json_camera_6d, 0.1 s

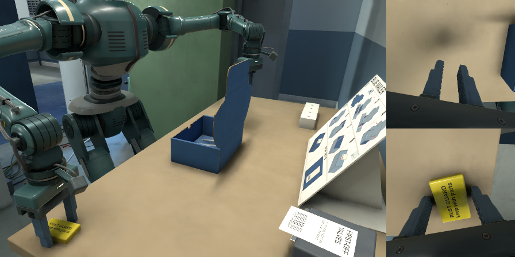R -270 202 530, -1 92 38, -27 36 -89, 60. L 214 -157 1029, -2 92 38, -69 27 -68, 22. Base. Camera 1210, 2 -92 -39
{"right": {"position": [-0.270, 0.202, 0.530], "rotation": [0.962, 0.116, -0.245, -0.271, 0.365, -0.891], "gripper": 0.060}, "left": {"position": [0.214, -0.157, 1.029], "rotation": [0.728, 0.274, -0.628, -0.685, 0.269, -0.677], "gripper": 0.022}, "base": [0.000, 0.000, 0.000]}

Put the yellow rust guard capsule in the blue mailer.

{"right": {"position": [-0.270, 0.202, 0.530], "rotation": [0.963, 0.115, -0.246, -0.271, 0.364, -0.891], "gripper": 0.055}, "left": {"position": [0.214, -0.157, 1.029], "rotation": [0.728, 0.274, -0.628, -0.685, 0.269, -0.677], "gripper": 0.022}, "base": [0.000, 0.000, 0.000]}
